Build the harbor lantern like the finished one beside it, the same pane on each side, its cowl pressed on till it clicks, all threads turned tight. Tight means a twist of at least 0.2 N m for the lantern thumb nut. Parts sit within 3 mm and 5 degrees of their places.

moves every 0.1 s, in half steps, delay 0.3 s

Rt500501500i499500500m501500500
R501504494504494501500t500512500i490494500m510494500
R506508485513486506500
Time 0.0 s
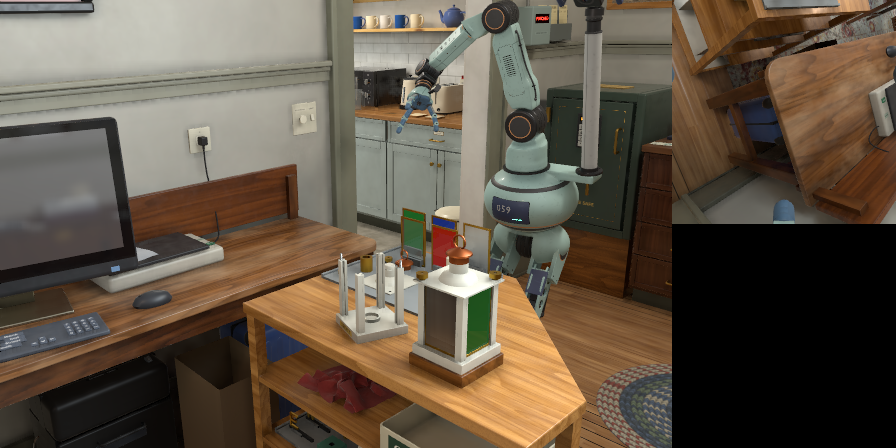C518 R567588827471565430405469511142t500418647i571541647m429541647e639501821

R508512474522474511500t500510499i491495499m509495499
R513518465529462515500t500507499i491495499m509495499
R512520462534456519500t500506500i490495500m510495500
R512516464536454520500t500505500i490494500m510494500
R513514467536452520500t500506500i489494500m511494500
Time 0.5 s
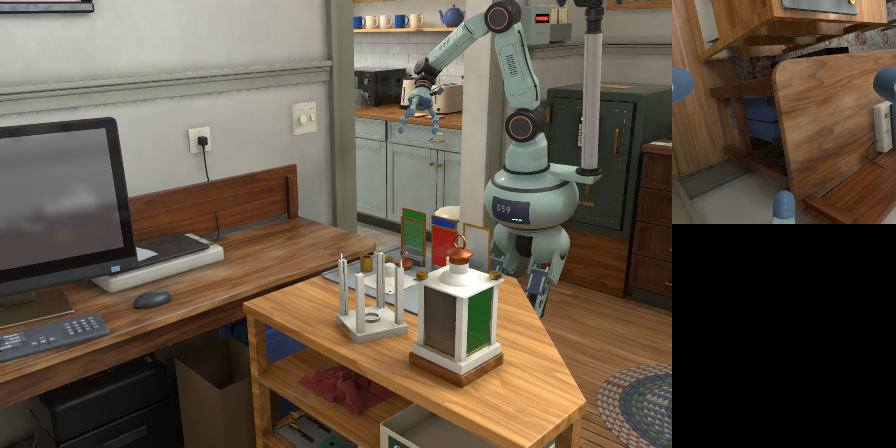C518 R569591822478573435408462488119t500432646i558534647m442534647e642500817

R511512470534452521500t500507500i490494500m510494500
R510508472530452523500t500508500i490494500m510494500
R508504472530450523500t500508500i490494500m510494500
R504502475530450523500t500509500i490494500m510494500
R502500475530450523500t500509500i496497500m504497500
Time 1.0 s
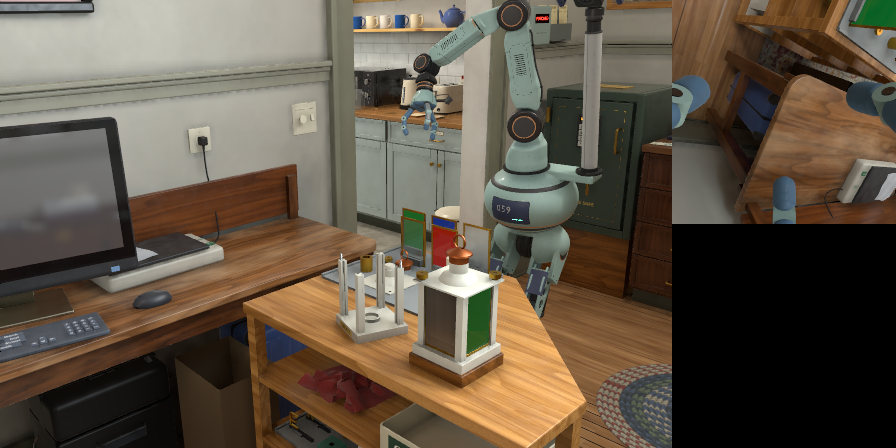C518 R572595814486587452430457443091t500441646i544526647m456526647e648499811

R500496478528450524500t500511500i496497500m504497500
R500492476526450524500t500512500i497498500m503498500
R498490474526450524500t500505499i492496498m508496498
R496488474526450524500t500519495i473485489m527485489
R495486472526450524500t500507499i491495498m509495498
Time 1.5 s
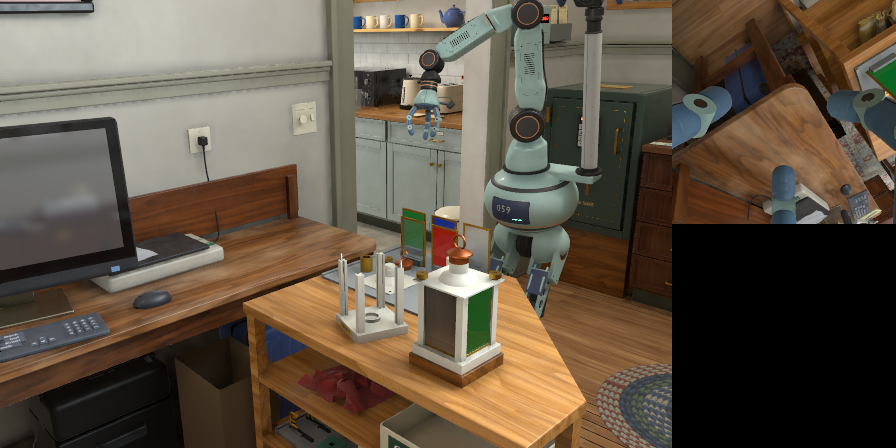C518 R573595807483595472480469407064t500458647i534519647m466519647e659498807

R495482470525448526500t500522494i480488491m520488491
R493478469523448527500t500493503i515509506m485509506
R492476467525448526500i515509505m485509505
R494476466525450526500
R494474464523452527500
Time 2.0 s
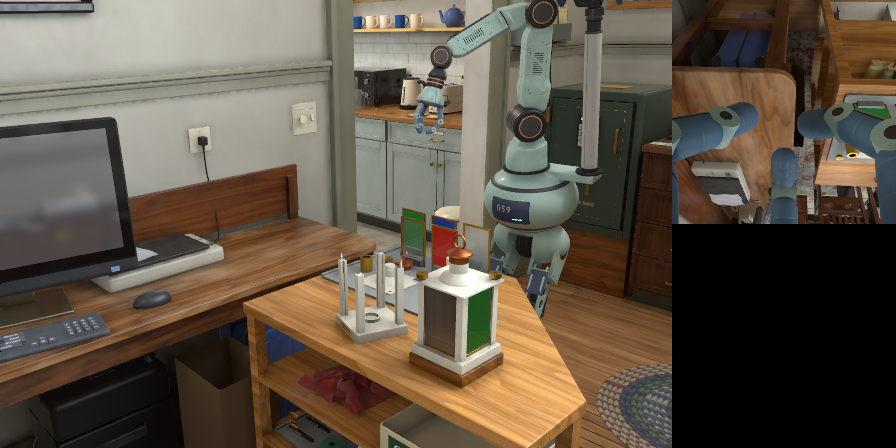C518 R571591800471594484531494405022t500477643i514508641m486508641e669498808

R495474468518458523500
R496480474513470516500
R498490486508482509500
R499496494
hold
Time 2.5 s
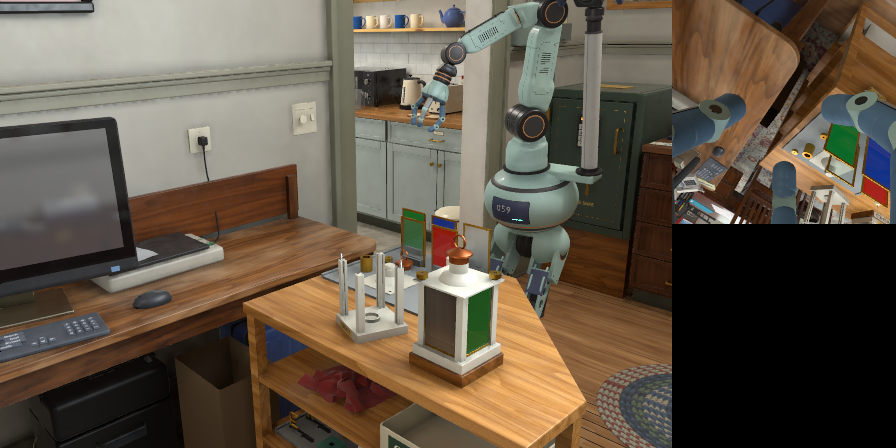C518 R569584791456589488564521426056t500464647i531518646m469518646e677498812

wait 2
B500501500
B501503499
B502506497
B504509495
B505512494
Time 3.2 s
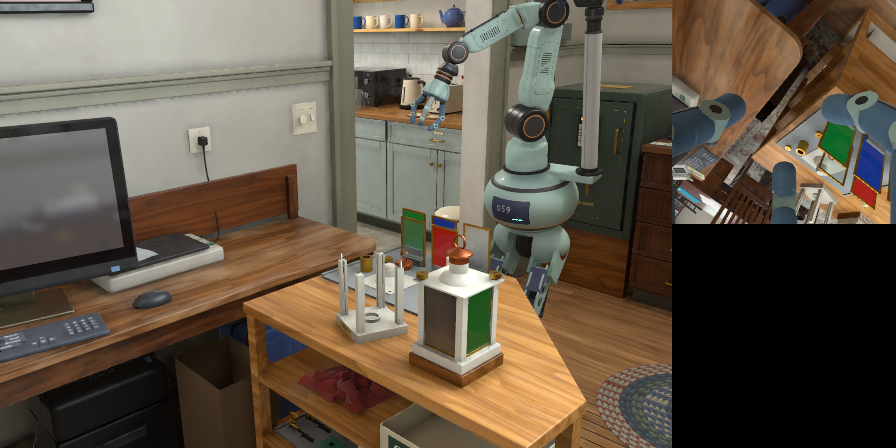C518 R569584790455589487566523428056t500464647i531518646m469518646e678498811

B506514492
B507517491
B508520490
B509523489
B510525487
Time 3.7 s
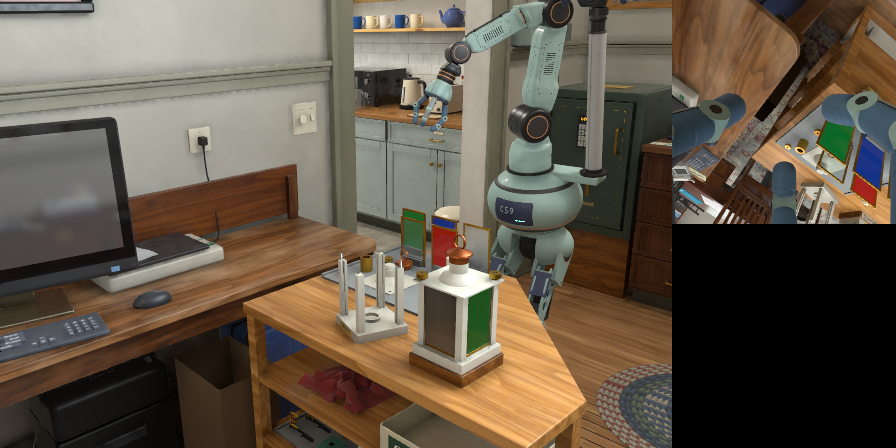C518 R571584787455589488564523427056t500464647i531518646m469518646e680498804

B511527486
B512529485
B513531484
B513533483
B514534483
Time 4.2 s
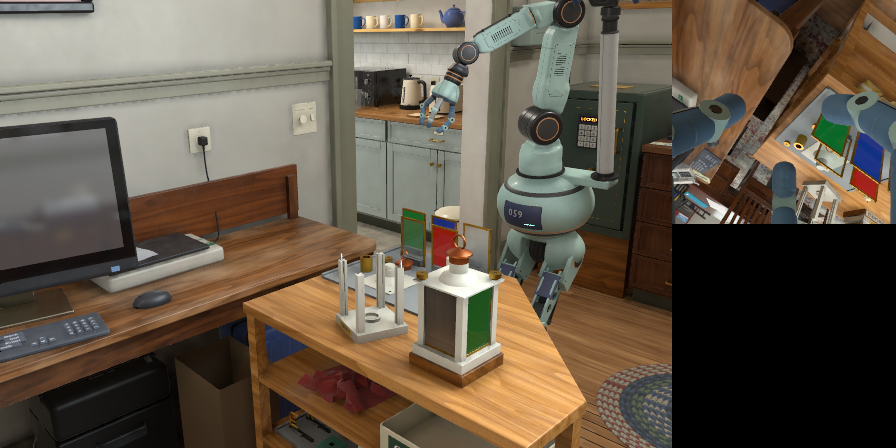C518 R575584779455589490561523424056t500464647i531518646m469518646e685498793

B515536482
B515537481
B516538480
B516539480
B516539480
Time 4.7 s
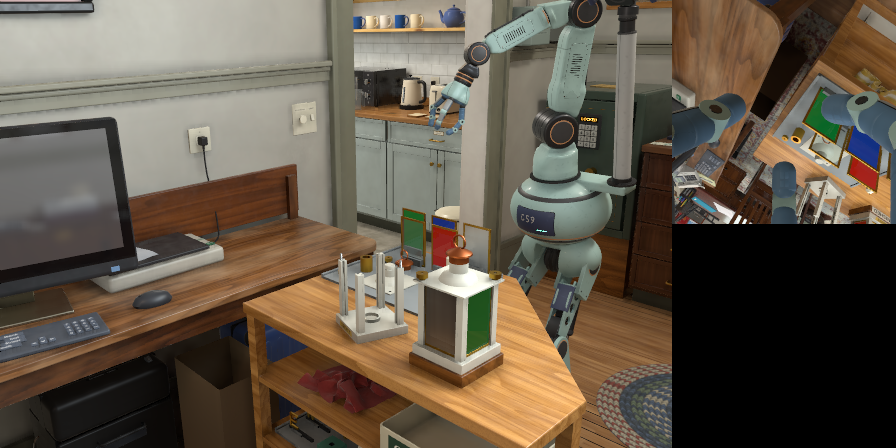C518 R582584765454589493556523420056t500464647i531518646m469518646e693498769

B516540480
B516540479
B516539480
B516539480
B516539480
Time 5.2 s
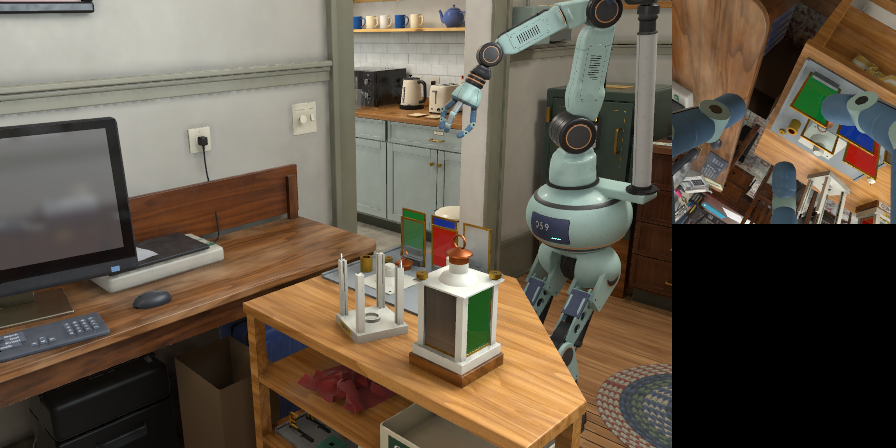C518 R587584752454589496550523417056t500464647i531518646m469518646e697498751

B516537481
B516537481
B515536482
B514534482
B513533483
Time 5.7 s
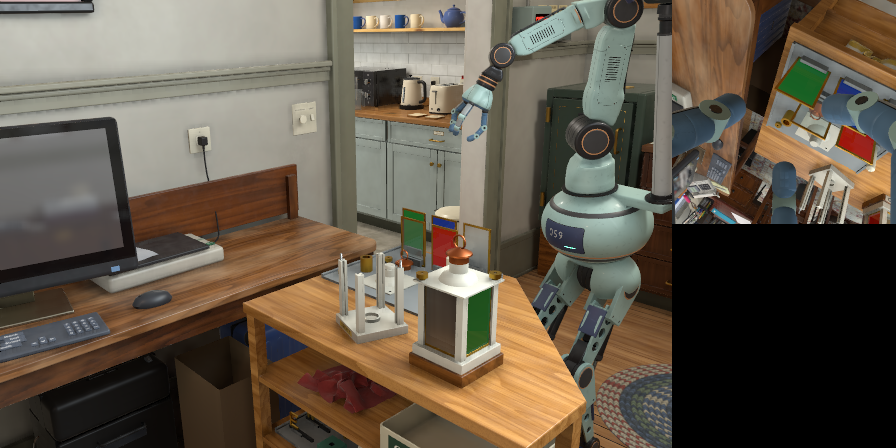C518 R592584736453589500544523413056t500464647i531518646m469518646e701498727

B512531484
B512529485
B511527486
B510525488
B509522489
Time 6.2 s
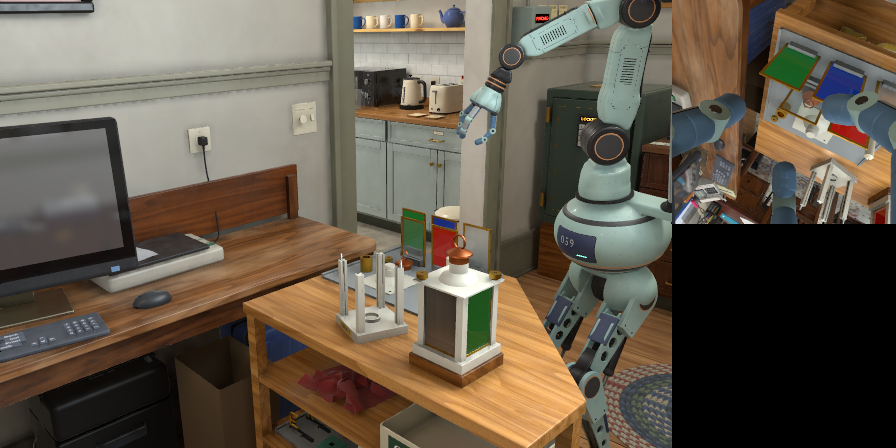C518 R595584722454589503537523410056t500464647i531518646m469518646e704498703

B508519490
B507517491
B506515493
B504512494
B503508495
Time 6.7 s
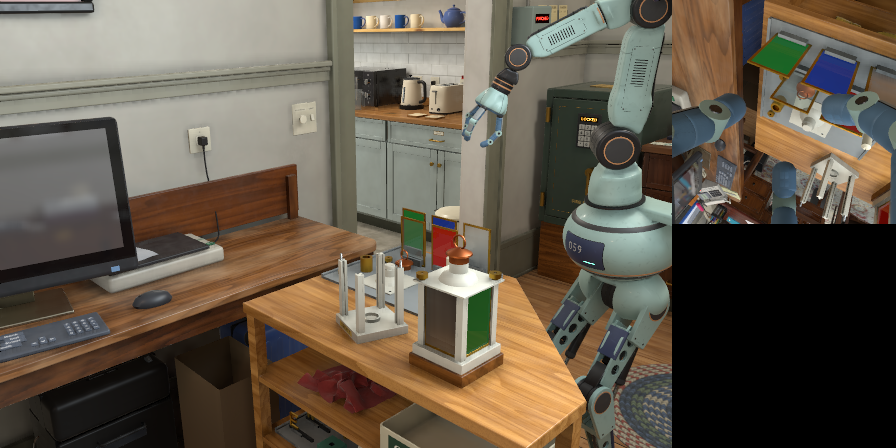C518 R596584713454589505534523409056t500464647i531518646m469518646e704498690

B502505497
hold
hold
hold
B502501500
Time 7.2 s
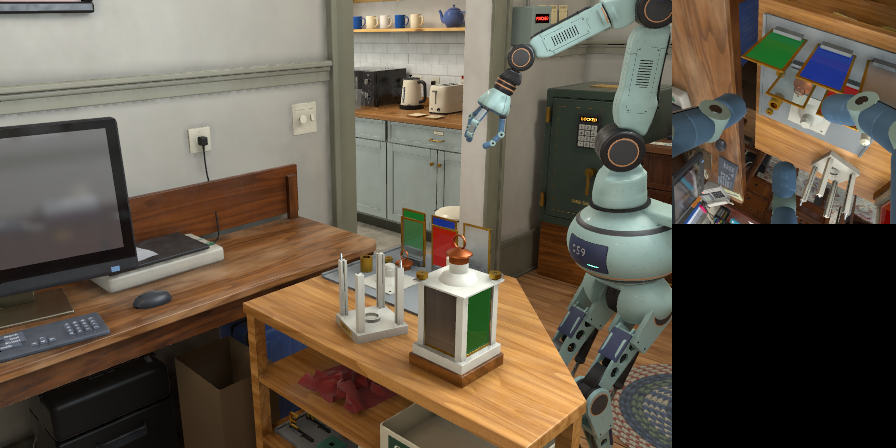C518 R597584709454589506532523408056t500464647i531518646m469518646e704498685

B511502500
B524504500
B530506500
B525505500
hold
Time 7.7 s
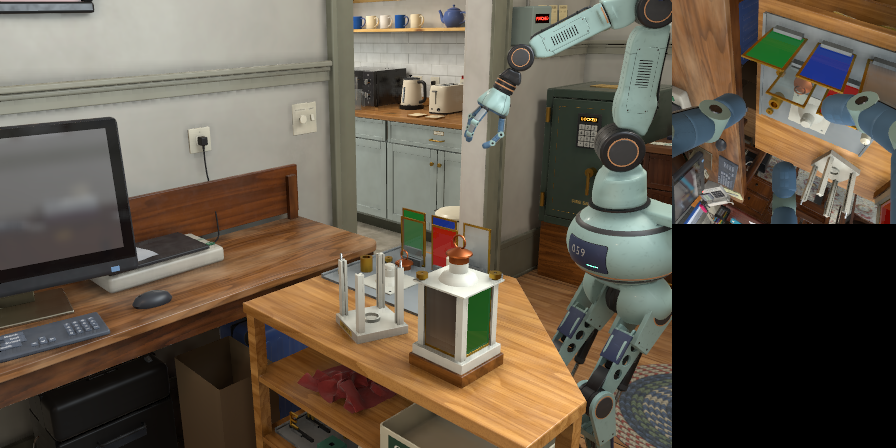C518 R595583708454588506532523408056t500464647i531518646m469518646e701498683

hold
hold
hold
hold
hold
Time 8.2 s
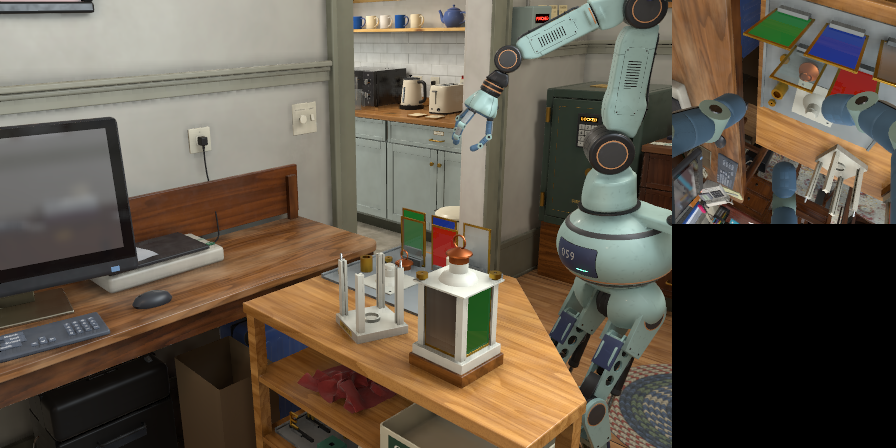C518 R587584703454589506532523408056t500464647i531518646m469518646e695498679

hold
hold
hold
R489510496t500503500i498499500m502499500
R476522492500498500500t500506500i496498500m504498500
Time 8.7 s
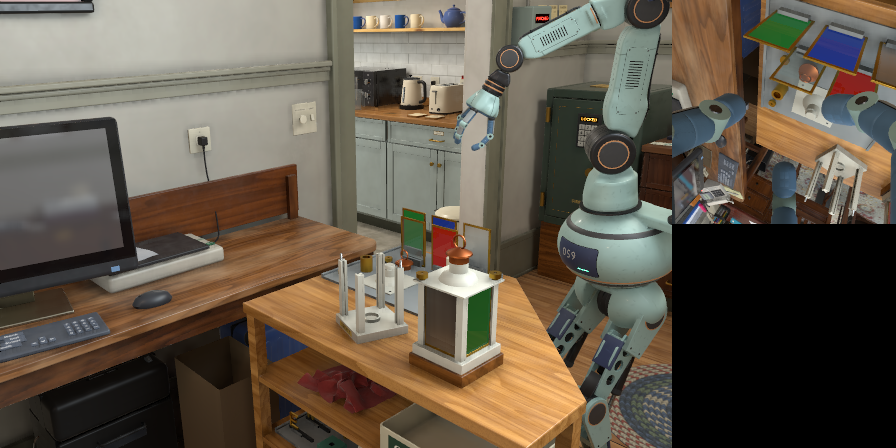C518 R587584703454589506532523408056t500464647i531518646m469518646e695498679

R459536484
R445544477500496498500t500501500i499499500m501499500
R432552471500496498500t500510497i487492496m513492496
R426558468500494500500t500502500i499499500m501499500
R424558468500494500500t500510497i489494496m511493496
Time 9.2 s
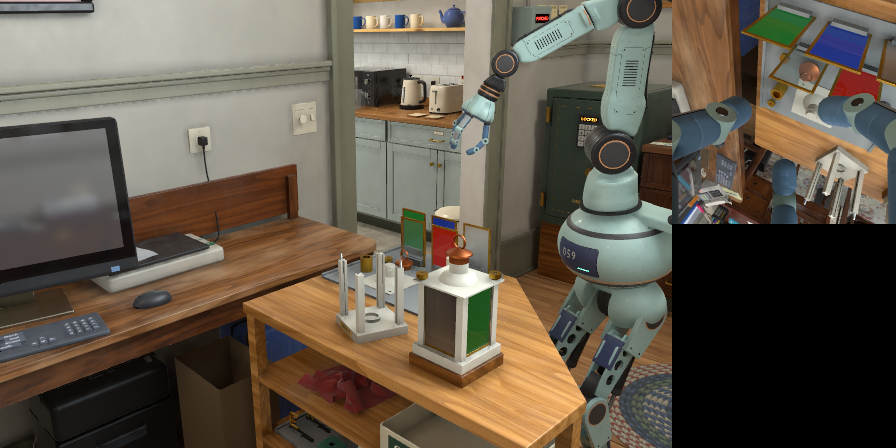C518 R583588701454589506533523408049t500468647i528517646m472517646e689497681

R421560466500494500500t500496501i505503502m496503502
R421560464498494500500
R423560466498492500500
R424562468500492500500
R426562470500494500500i501500500
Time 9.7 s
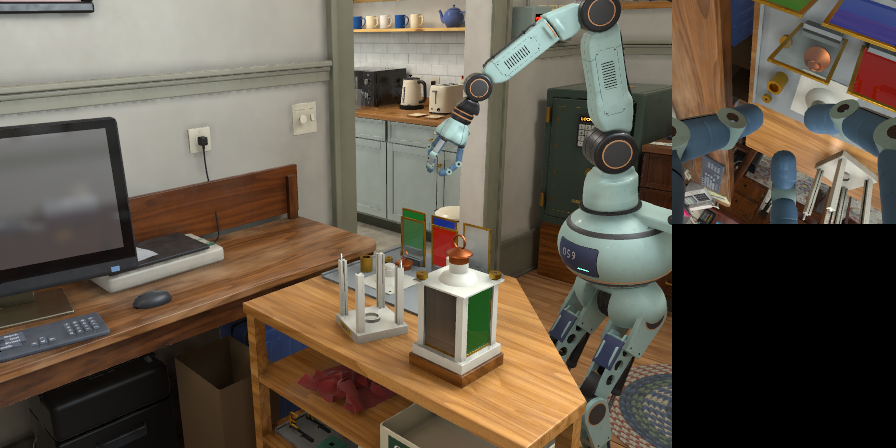C518 R561605692456590504538522410035t500474645i522513645m479513645e658501684

R427566474500494498500m499500500
R427568478498494500500
R430572481498494500500
R435574484500494500500
R443572489500494500500
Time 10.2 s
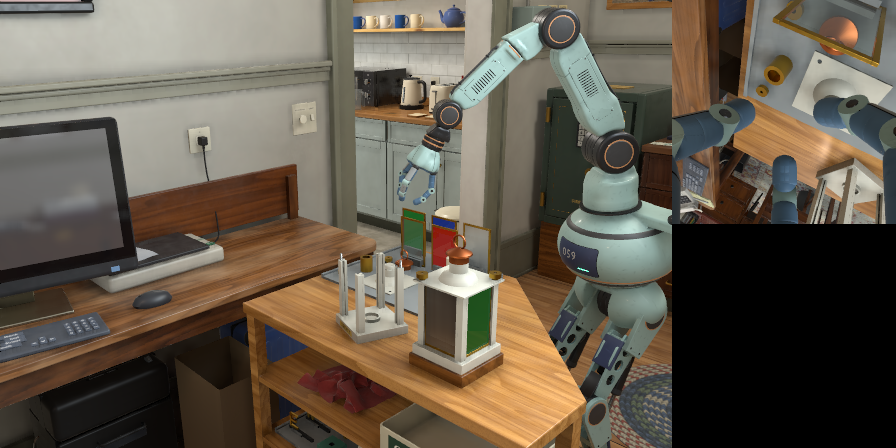C518 R543621684457590501543521412044t500470646i526515647m474515647e638511683

R455562495
R467548499
R480530499
R490516500
R498504500500498500500
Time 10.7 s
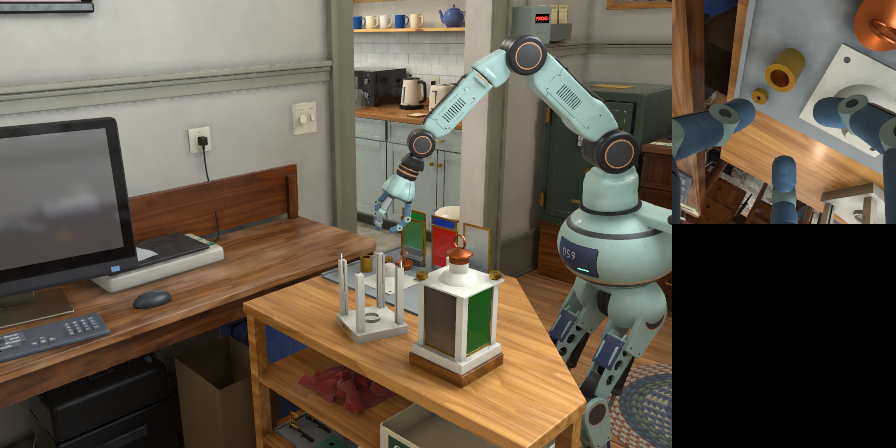C518 R525641681458591498548520415044t500470646i526515647m474515647e617528682

R500498500
hold
R498502500
R492510499501500494500
R482516499500500486500
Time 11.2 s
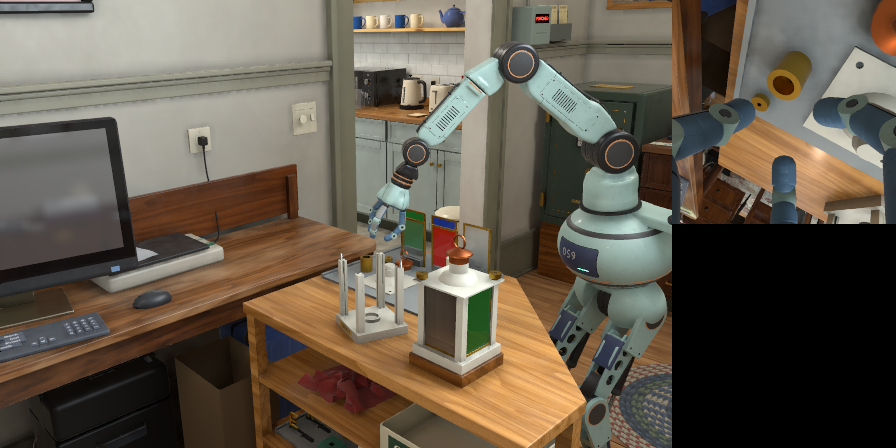C518 R523644681458591498549520415044t500470646i526515647m474515647e615530682

R472522501500500476500
R468524501501500469500
R472528501502500465500
R476532500502500465500
R482536501503500469500
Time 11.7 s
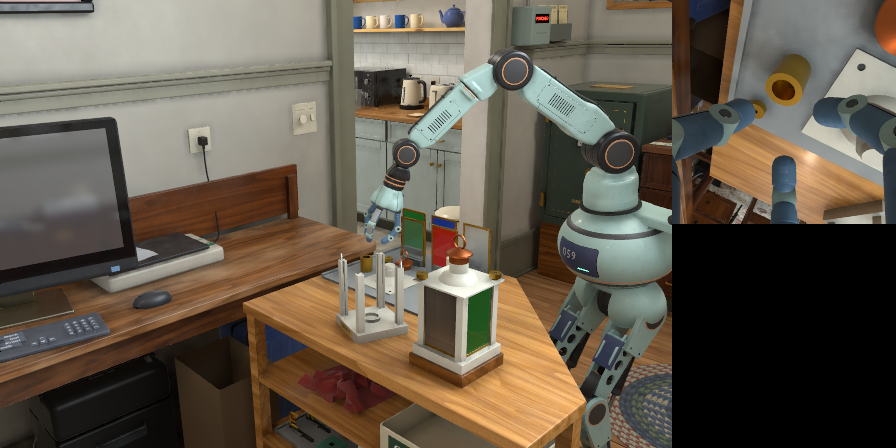C518 R520647680468595498550515415044t500470646i526515647m474515647e610536682

R488536500502500473500
R494534499501500484500
R498532500
R500526500500500500500
R500524500
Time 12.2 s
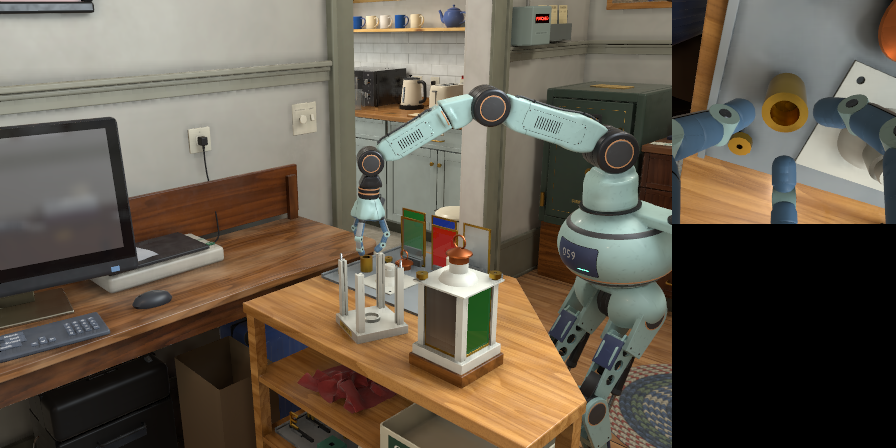C518 R515657681499600500553500415044t500470646i526515647m474515647e597564683

R498514500
hold
hold
hold
Rt500504500i496498500m504497500
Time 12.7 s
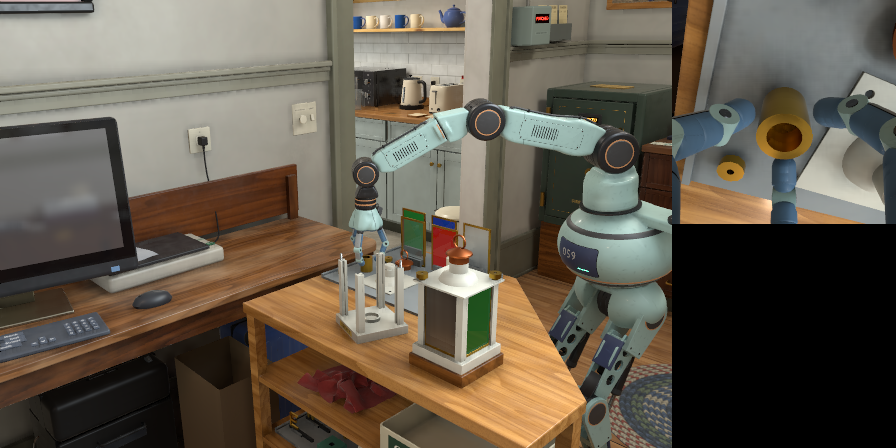C518 R515662681500600500553500415044t500470646i526515647m474515647e596567683

hold
Rt500504500i496498500m504497500
Rt500504500i496498500m505498500
Rt500504500i496498500m505498500
Rt500504500i496498500m505498500
Rt500502499i496498498m504498498
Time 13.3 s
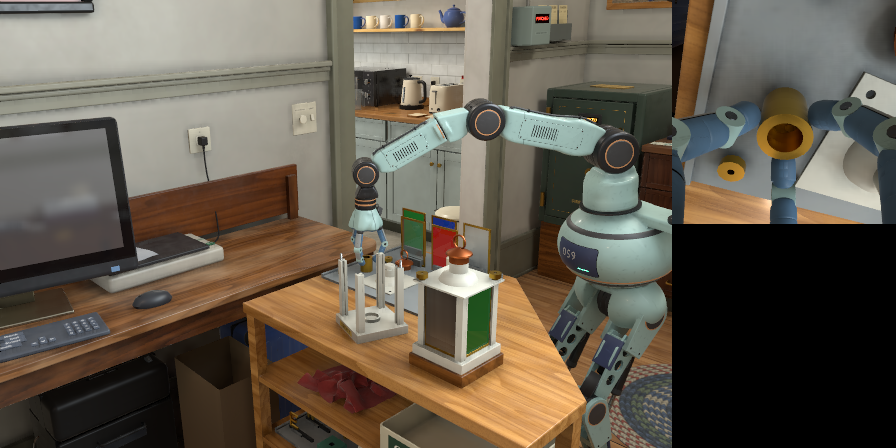C518 R515662681500600500553500415035t500475646i522513647m478512647e596567683

Rt500508496i489493494m511493494
Rt500514494i482489490m518489490
Rt500516493i480489490m520488489
Rm520489489
hold
hold
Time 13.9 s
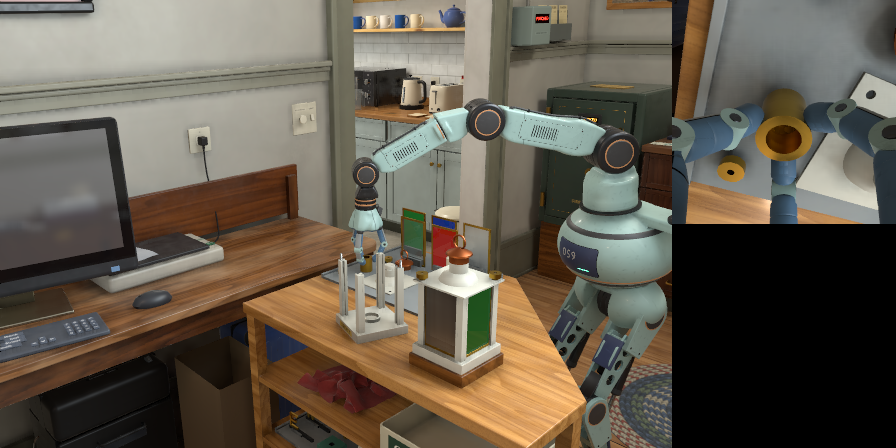C518 R515663681500600500553500415029t500477646i520511646m481511646e596567683

R500484500
R500468500500502500500
R503458508500508500500
R509456519502516502500
R522448533504530501500
R532438545505542503500
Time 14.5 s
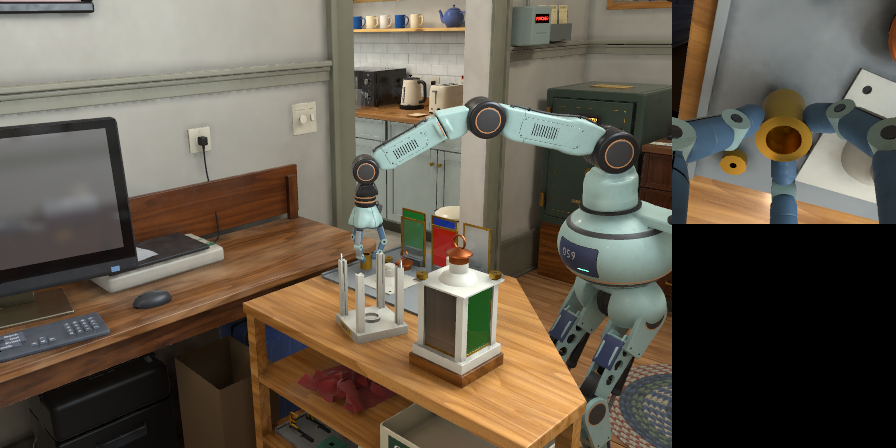C518 R515659681500600500553500415029t500478646i520511646m481511646e596565683

R546430555505554507500
R554428560506564509500
R559434561506568509500
R558442559504568510500
R558446557504570510500
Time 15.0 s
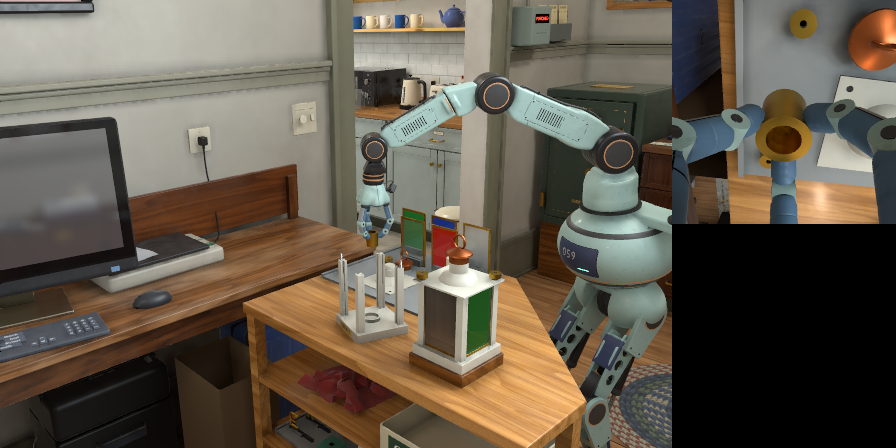C518 R523643692496600505517505402029t500478646i520511646m481511646e607541687

R560448555504572512500
R557454553502570514500
R557456551502568514500
R557458551500568514500
R555460550501568516500
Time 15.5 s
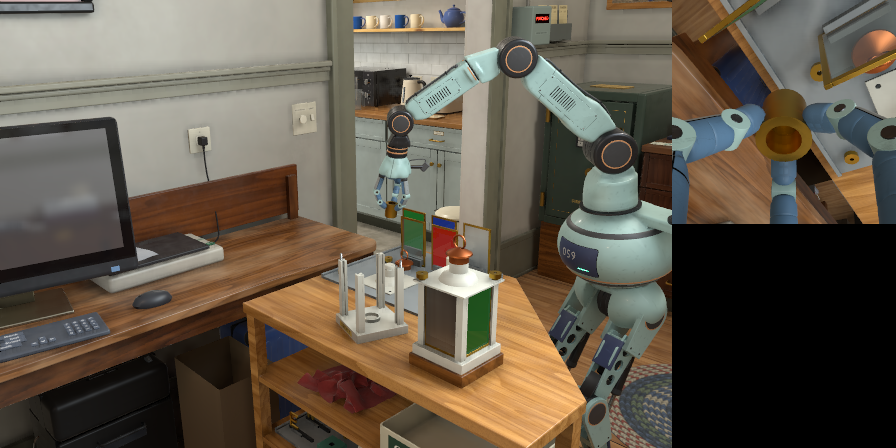C518 R539627708490599512453506412029t500478646i520511646m481511646e622522691

R557462549499570518500
R556464547499568518500
R556464547497568519500
R557464549497570521500i481491491m519488489
R556466547498568523500
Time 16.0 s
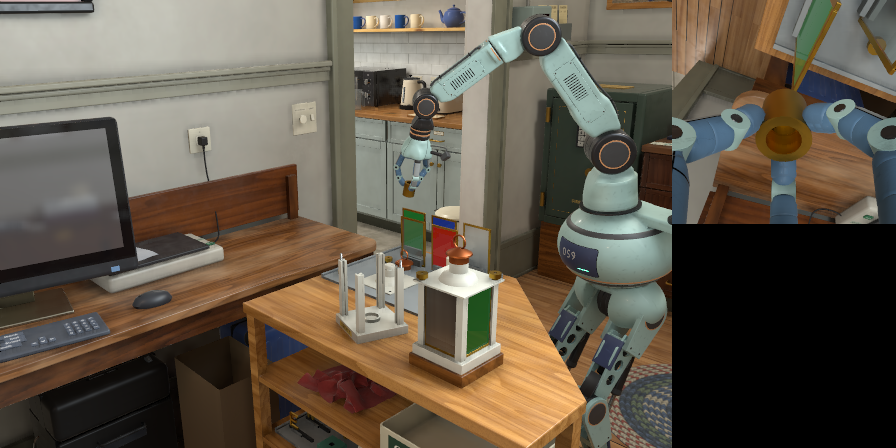C518 R554617722485597520409495458029t500478646i520511646m481511646e638511692

R556466547496568523500
R558466547494566525500
R559468549494566525500
R559468549494566525500
R561468551494566527500
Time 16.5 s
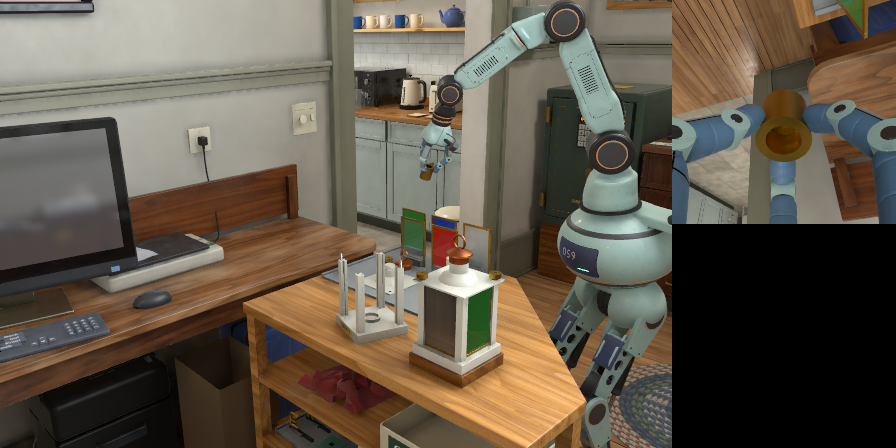C518 R570607735480594527406474520029t500478646i519511646m481510646e654503691

R563468550492564528500
R563468550491562530500
R566468554491564532500
R568468556491564532500
R572466557491562532500
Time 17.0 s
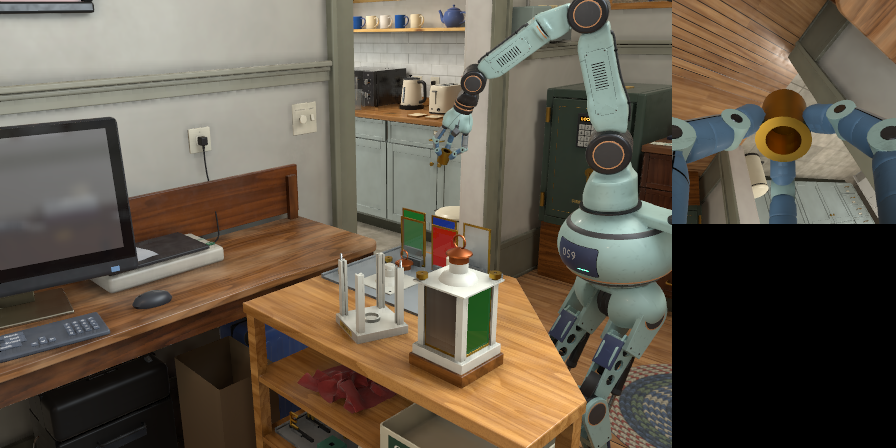C518 R584599748475591534438458567029t500478646i519511646m481510646e665499688

R577466560489560532500
R579468564489558532500
R580468566489556532500
R575474559490548528500m521489489
R565480550493538521500
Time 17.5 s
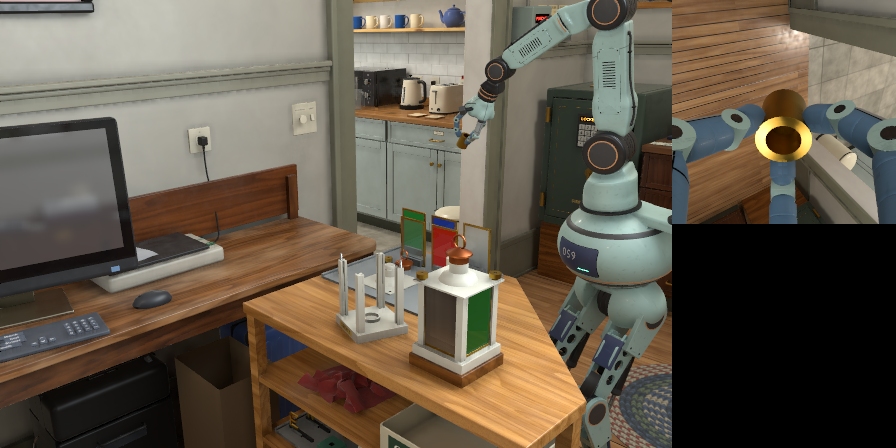C518 R603591763470586541500457590029t500478646i519511646m481510646e677498682

R547490537494526515500
R530498523497516509500
R516500512499508504500
R505500503
hold
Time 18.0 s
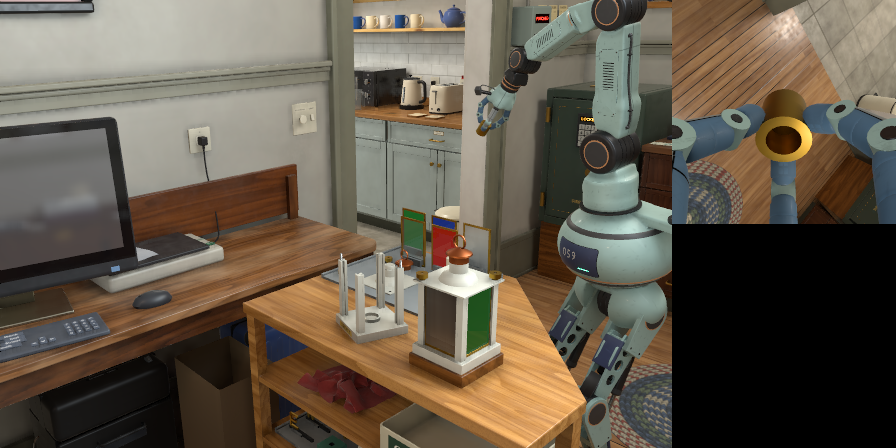C518 R621584777467582546544470585029t500478646i519511646m481510646e678498677

hold
R500500500 B500501503
B500505511
B500510523
B500516535
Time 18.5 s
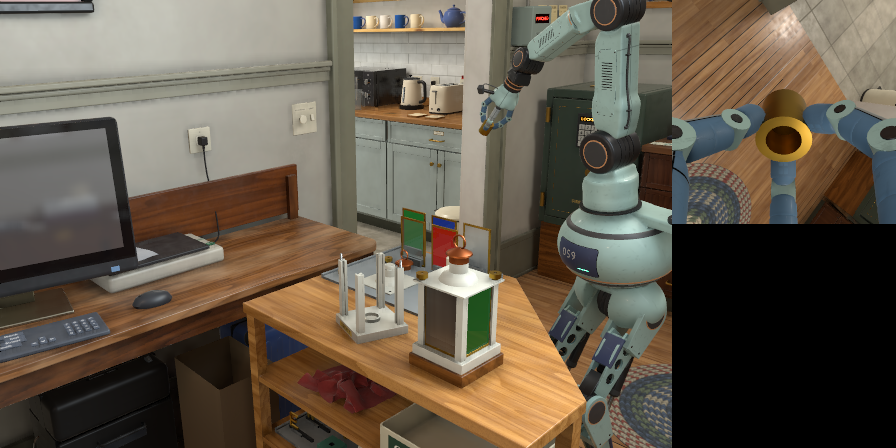C518 R623584779467582547548472583029t500478646i519511646m481510646e678498678

B500521546
B500525556
B500528564
B500531571
B500533575
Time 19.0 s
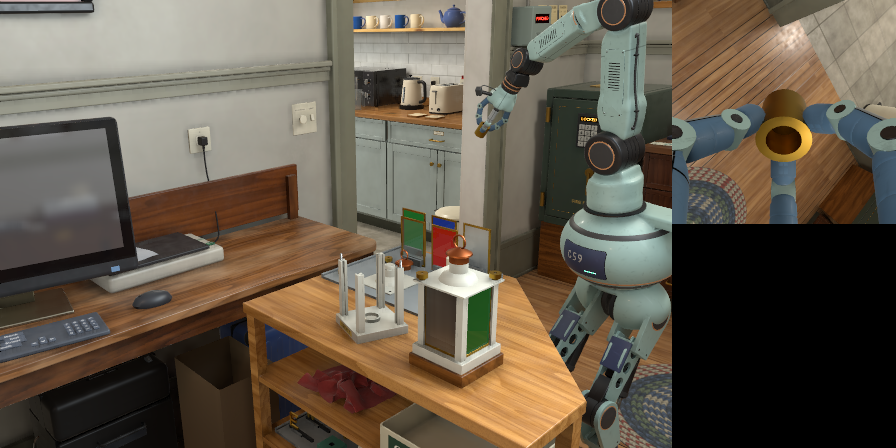C518 R615584765462582543537472588029t500478646i519511646m481510646e683498669

B500534577
B499535578
B499534576
B499532572
B500529566
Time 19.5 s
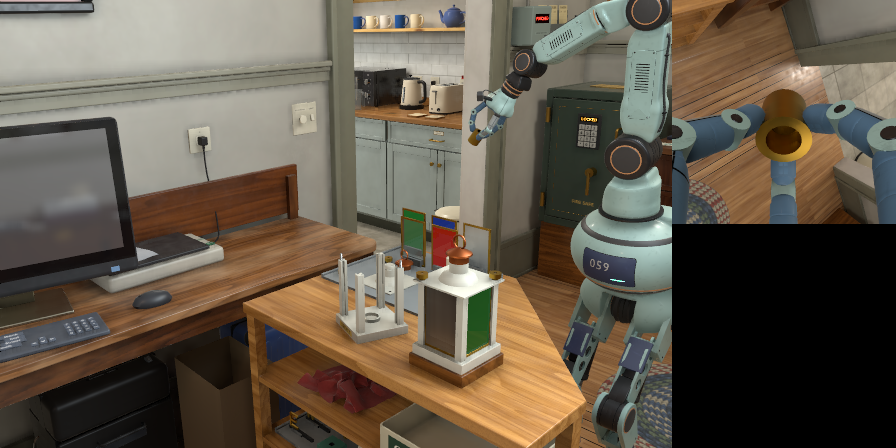C518 R605584732452582532515471595029t500478646i519511646m481510646e693498657

B500526560
B500522551
B500519543
B501514531
B501508519
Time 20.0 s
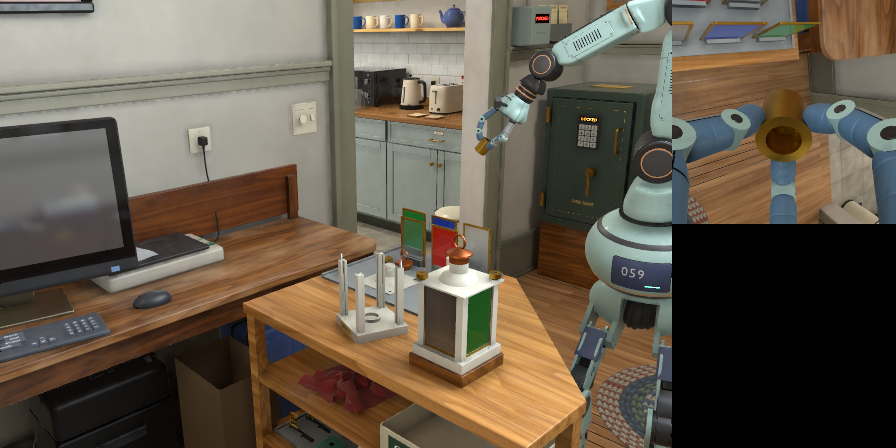C518 R604584694445582518488471595029t500478646i519511646m481510646e710498646

B501503507
Ri482490491m521489489 B505501503
B514501506
B524503512
B534505518
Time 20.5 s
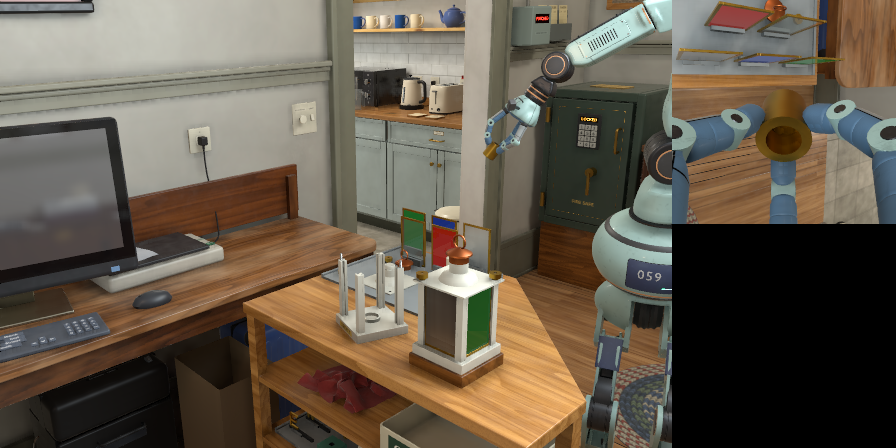C518 R606584682444582513480471594029t500478646i519511646m481510646e714498644

B542506522
B550507526
B556508529
B560509532
B565510534
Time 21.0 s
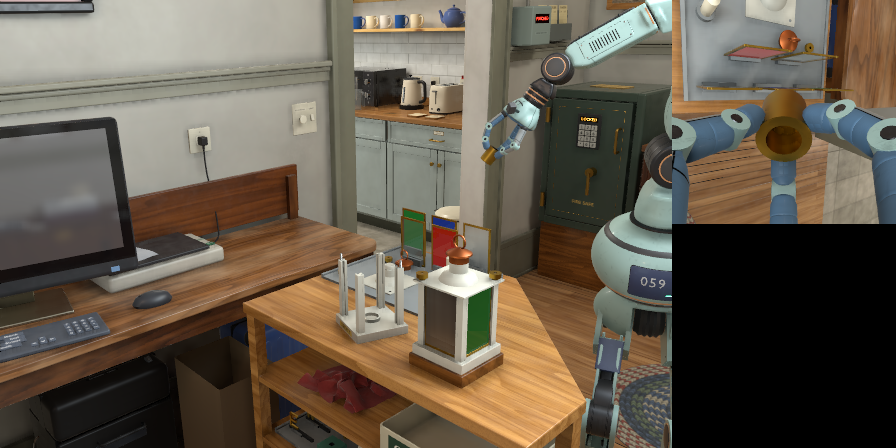C518 R599584660443582509474472592029t500478646i520511646m481511646e709498625

B568511535
B569511535
B568511536
B566510535
B563509533
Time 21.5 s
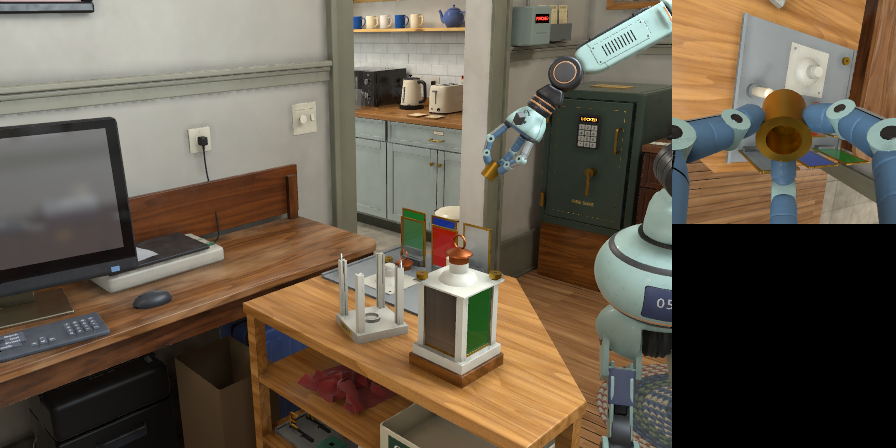C518 R590584613443582502463472588029t500478646i520511646m481511646e703498591

B559509531
B553508528
B547507524
B538505519
B530504516
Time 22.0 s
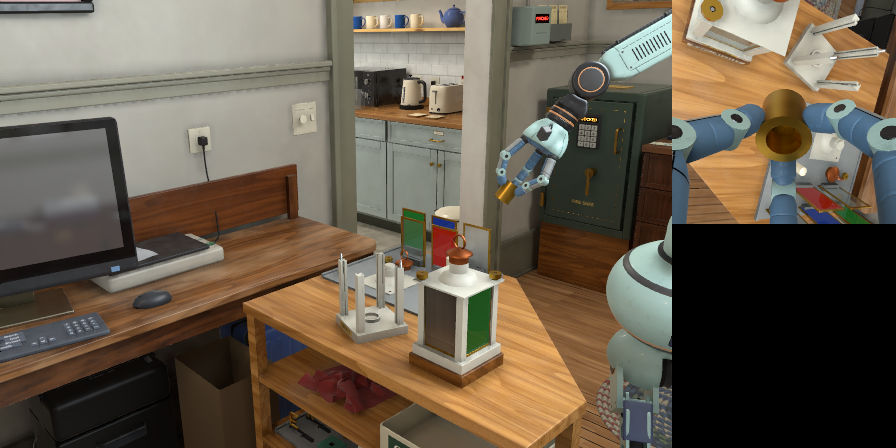C518 R587585564443582495452471583029t500478646i520511646m481511646e702498558

B520502511
B511501506
hold
hold
hold
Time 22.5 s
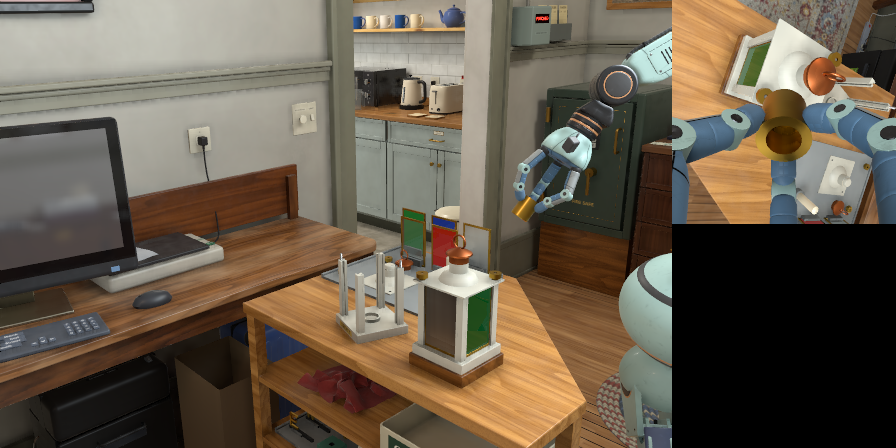C518 R588584541443582492447471580029t500478646i520511646m481511646e703498544

hold
hold
hold
hold
hold
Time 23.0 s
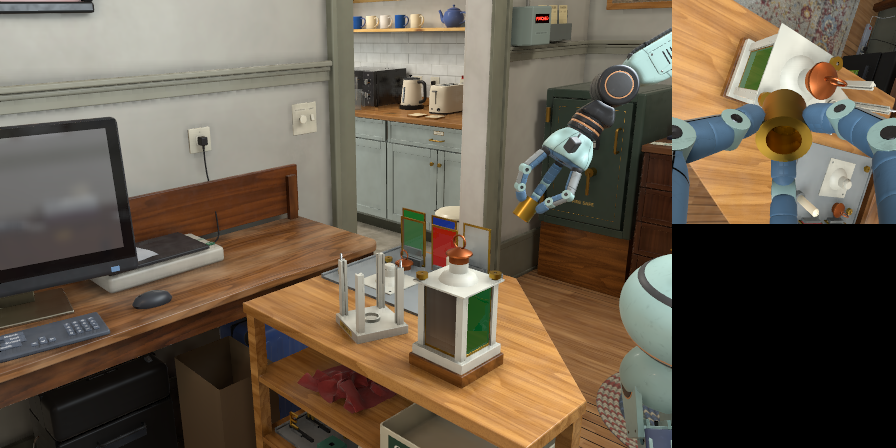C518 R588584541443582492447472580029t500478646i520511646m481511646e703498544

B500495500
B500487500
B500479500
B500473500
B500471500
B501473500
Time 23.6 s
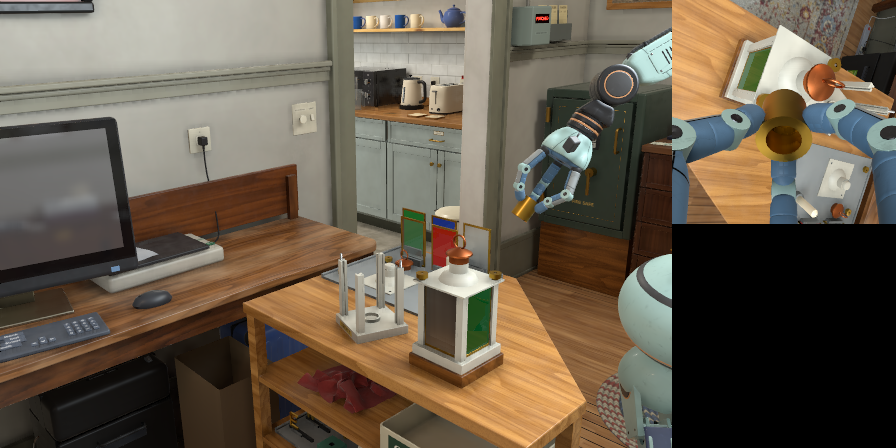C518 R585584541443582492447471580029t500478646i520511646m481511646e698498544

B501477500
B500484500
B500493500
hold
hold
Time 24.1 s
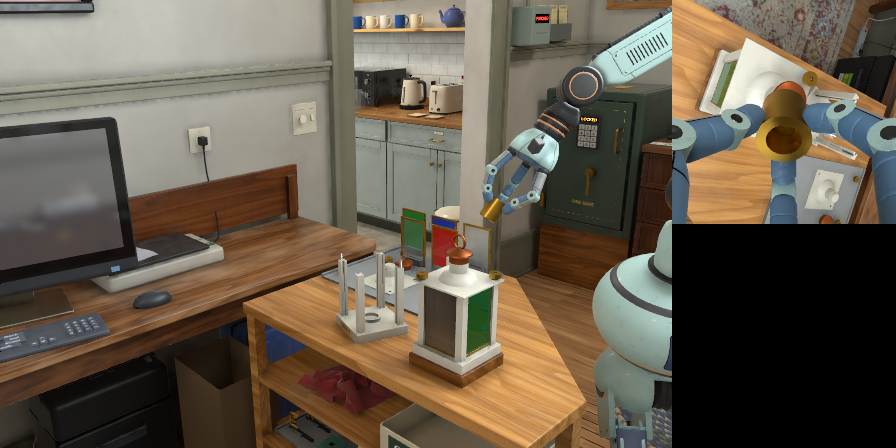C518 R570585542443582492447472580029t500478646i520511646m481511646e685498545

hold
hold
hold
hold
hold
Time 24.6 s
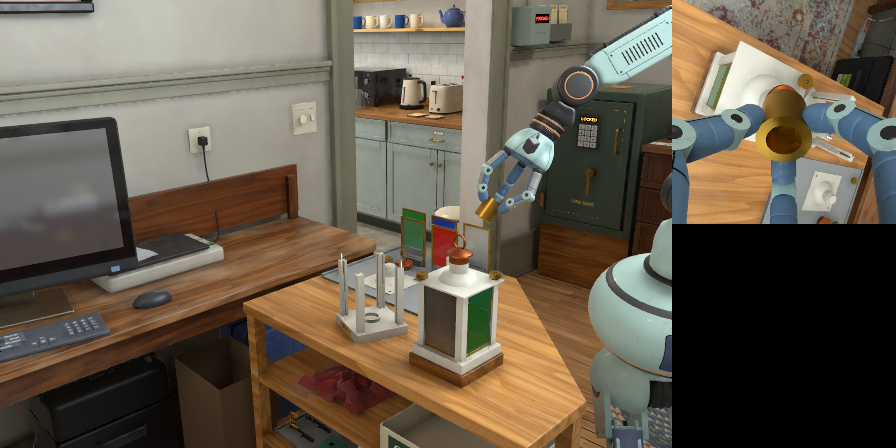C518 R570584542443582492447472580029t500478646i520511646m481511646e685498545

R487494504500502498500t499516493i482491492m520488489
R469490509499504496500
R446494517497506492500
R427498522496510488500
R409508527495514485500
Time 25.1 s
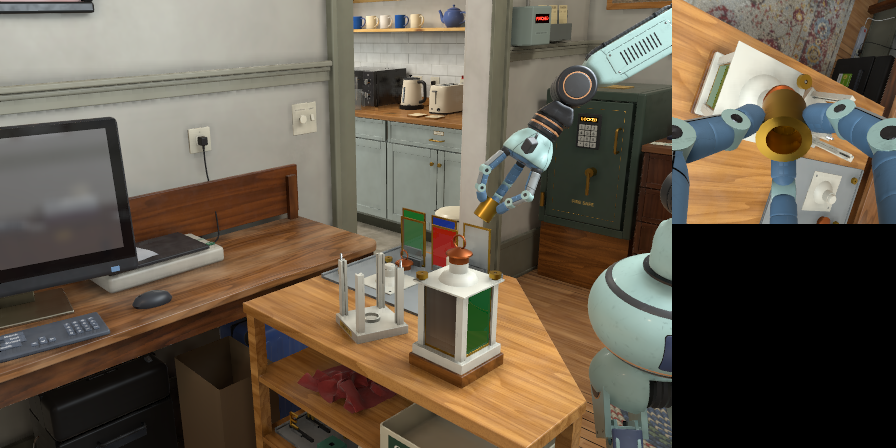C518 R568584542444582492448472581029t500478646i520511646m481511646e682498545

R404520530495518483500
R402532530497520482500
R408540529497520482500
R413550527497518482500
R419558524497518482500
